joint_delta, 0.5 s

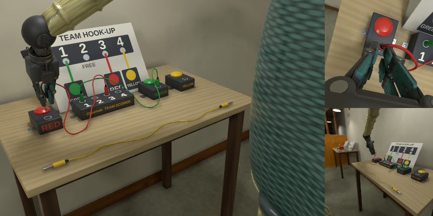R joints 117 -19 57 75 -74 -59 87, 729 388 131, 37 -2 -93, 0 -100 2, 12. Torso joints 589. Camera -206 616 513, 73 -53 -43, -60 -80 -1

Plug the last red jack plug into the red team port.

R466506512503447488523488 T499
